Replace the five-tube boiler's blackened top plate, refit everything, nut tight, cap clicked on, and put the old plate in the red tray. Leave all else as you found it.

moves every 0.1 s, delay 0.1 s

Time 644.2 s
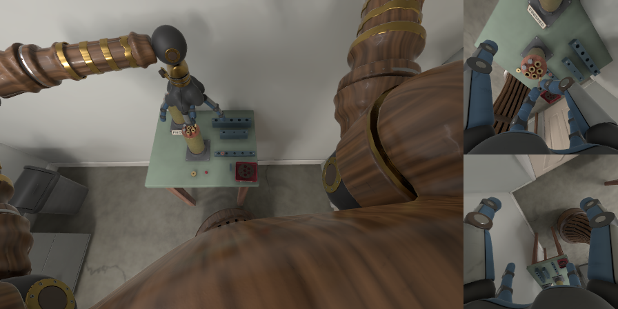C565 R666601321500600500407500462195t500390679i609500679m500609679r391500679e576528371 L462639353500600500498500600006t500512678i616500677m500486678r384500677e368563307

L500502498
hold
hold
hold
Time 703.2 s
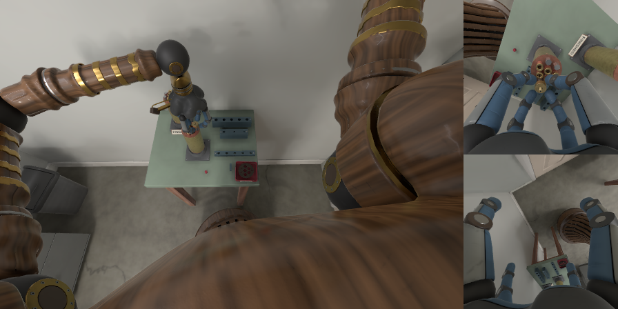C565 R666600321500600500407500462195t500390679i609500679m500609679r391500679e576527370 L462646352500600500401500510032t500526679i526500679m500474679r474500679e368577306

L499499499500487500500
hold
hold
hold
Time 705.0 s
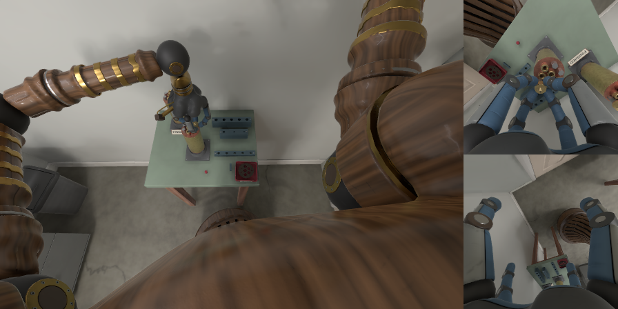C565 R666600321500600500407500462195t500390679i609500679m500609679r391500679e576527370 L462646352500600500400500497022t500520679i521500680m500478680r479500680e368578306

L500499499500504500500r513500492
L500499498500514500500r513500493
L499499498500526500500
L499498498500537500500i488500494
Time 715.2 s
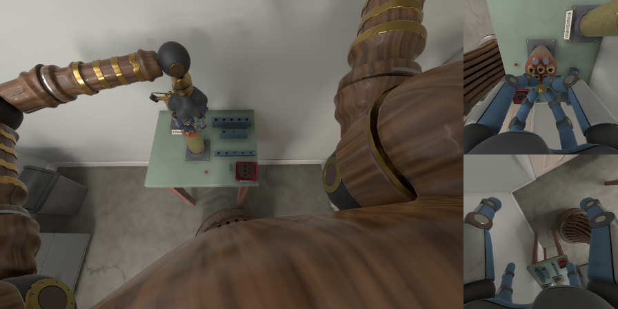C565 R666600321500600500407500462195t500390679i609500679m500609679r391500679e576527370 L462647352500600500451500587020t500520679i520500678m500480679r480501679e368573307

L499498498500548500500
L500499498500547499500
L499498498500547499500
L499498498500547500500e501498501
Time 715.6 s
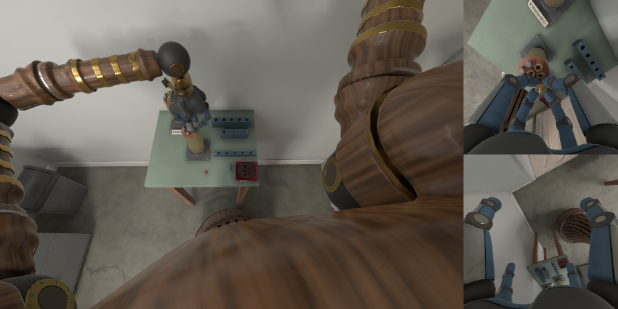C565 R666600321500600500407500462195t500390679i609500679m500609679r391500679e576527370 L462647352500600500522500598020t500520679i520500679m500480679r480500679e368570307

L500498498500547500500
L500498498500548500500
L499498498500548500500
L499498498500547499500
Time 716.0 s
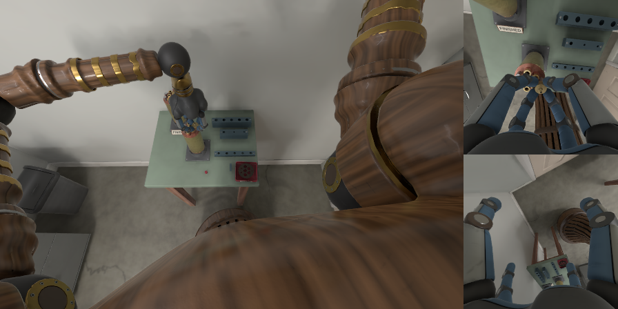C565 R666600321500600500407500462195t500390679i609500679m500609679r391500679e576528370 L462647352500600500575500566020t500520679i520500679m500480679r480500679e368568307

L499498498500547499500
L499498498501547500500
L499498498501547500500
L499498499500548500500e501500501
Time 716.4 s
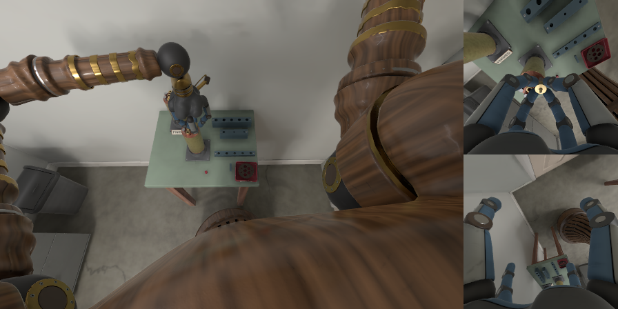C565 R666600321500600500407500462195t500390679i609500679m500609679r391500679e576528370 L462647352500600500600500500020t500520679i520500679m500480679r480500679e368565307

L499498499500548500500
L499498498500547500500
L500498498500547500500
L500498498500547500500
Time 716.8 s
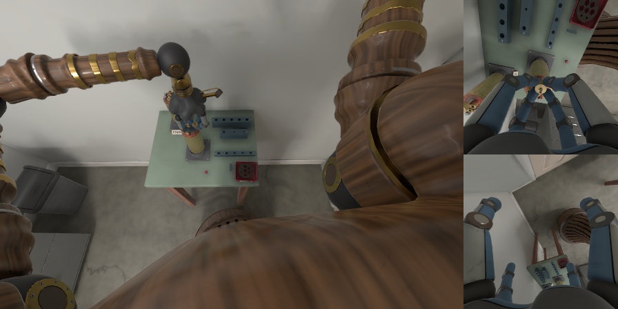C565 R666600321500600500407500462195t500390679i609500679m500609679r391500679e576528370 L462647352500600500575500434020t500520679i520500679m500480679r480500679e368564307

L499498498500547500500
L499498498500548500500
L499498499500548500500e501499501
L500498499500547500500
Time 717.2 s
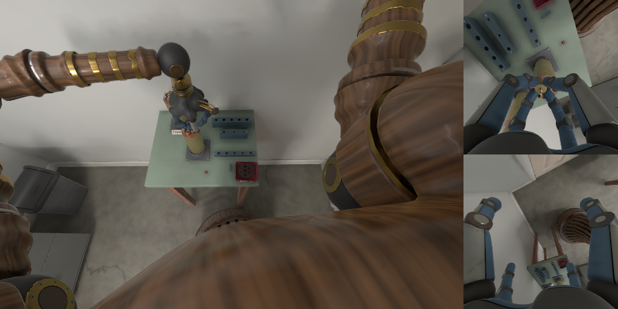C565 R666600321500600500407500462195t500390679i609500679m500609679r391500679e576528370 L462647352500600500504500400020t500520679i520500679m500480679r480500679e368562308

L500498498500547500500
L499498498500547500500
L499498498500544500500
L500498499500538500500
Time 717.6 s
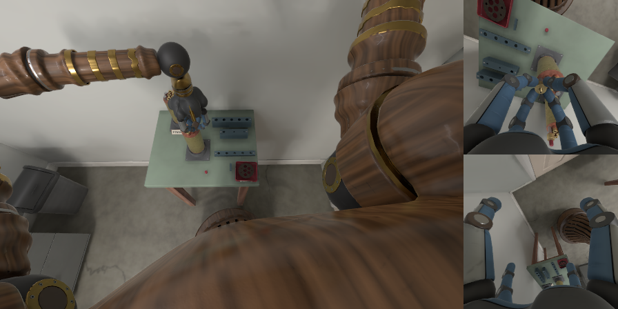C565 R666600321500600500407500462195t500390679i609500679m500609679r391500679e576527370 L462647352500600500445500417020t500520679i520500679m500480679r480500679e368560308

L500498499500527500500
L499498498500512500500
L499498498
L499498498500500500500
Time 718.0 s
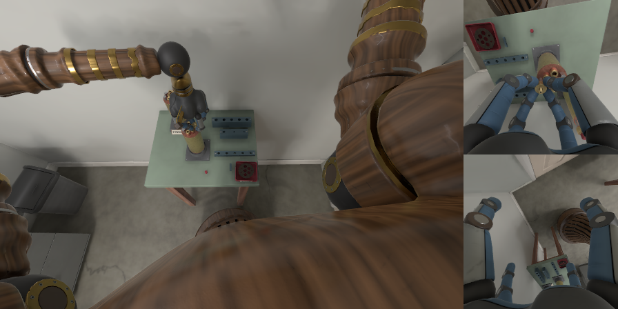C565 R666600321500600500407500462195t500390679i609500679m500609679r391500679e576527370 L462647352500600500421500438020t500520679i520500679m500480679r480500679e368560308

hold
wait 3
L499497498e501505501
Le500504500
hold
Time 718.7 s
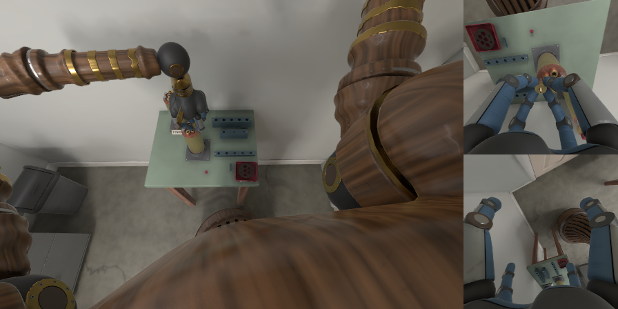C565 R666600321500600500407500462195t500390679i609500679m500609679r391500679e576528370 L462647352500600500421500438020t500520679i520500679m500480679r480500679e368561307

hold
hold
L500497498500499500500t500493497i491501495m500510495r510499495
L500497498500498500500t500497499i496500498m500504498r504500498
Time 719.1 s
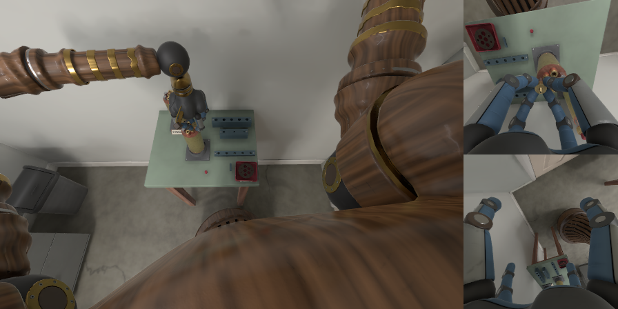C565 R666600321500600500407500462195t500390679i609500679m500609679r391500679e576527370 L462647352500600500422500438020t500520679i520500679m500480679r480500679e368561308

L500497499500498500500t500501500i501500500m500499500r499500500
L500498499500498500500i501500500m500499500r499500500
L500498499500498500500t500502500i502500500m500499500r499500500
L500498499500498500500t500502499i502500499m500498499r498500499
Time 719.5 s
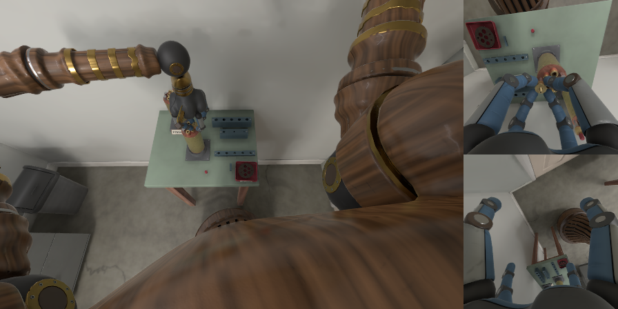C565 R666600321500600500407500462195t500390679i609500679m500609679r391500679e576527370 L462647352500600500424500435025t500522679i522500679m500478680r478500680e369561308

L500499499500498500500t500504499i504500499m500496499r497500499
L499500499500495500500i503500500
L499500498500485500500t500502500
L499499498500473500500
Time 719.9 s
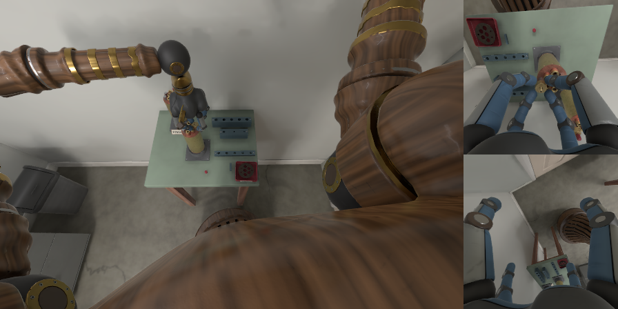C565 R666600321500600500407500462195t500390679i609500679m500609679r391500679e576527370 L462647352500600500436500423032t500526678i525500679m500474679r475500679e369561308

L499499498501463500500
L500499499501456500500
L500500499500454500500e501506502
L499500498500453500500
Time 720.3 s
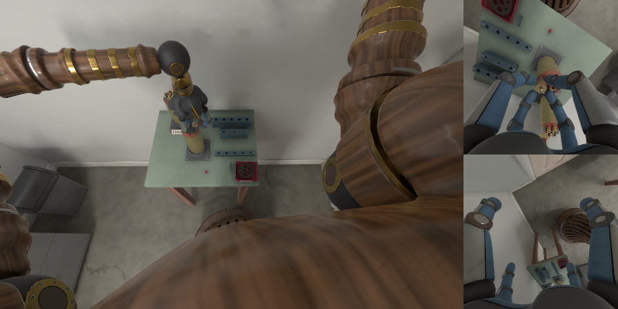C565 R666600321500600500407500462195t500390679i609500679m500609679r391500679e576527371 L462646352500600500488500401032t500526679i525500679m500474679r475500679e369561308

L499499498500453500500
L499499498500453500500
L499499498500453500500e500507500
L499499498500453500500
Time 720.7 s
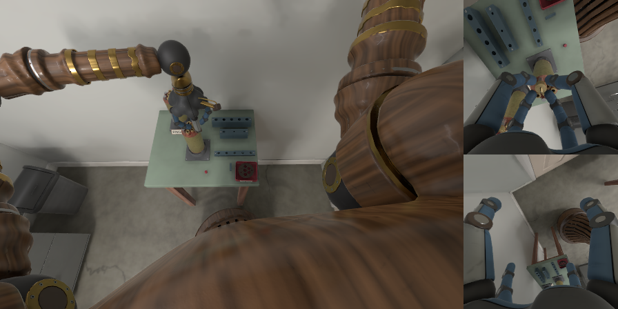C565 R666600321500600500407500462195t500390679i609500679m500609679r391500679e576528370 L462646352500600500563500423032t500526679i525500679m500474679r475500679e368563308

L500500499500454500500
L500500499500454500500
L500499498500453500500
L499499498501453500500e499507499
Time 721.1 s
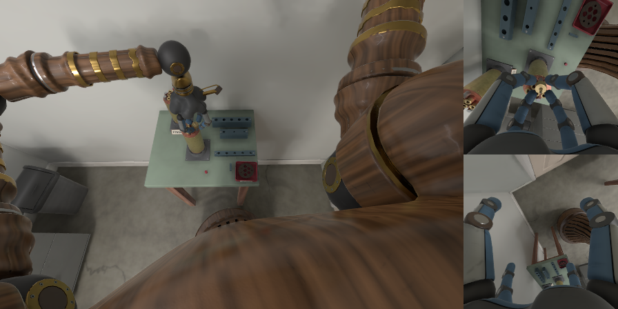C565 R666600321500600500407500462195t500390679i609500679m500609679r391500679e576528370 L462647352500600500598500483032t500526679i525500679m500474679r475500679e368565308

L499499498501453500500
L499499498500453500500
L499500499500454500500
L500499499500454500500
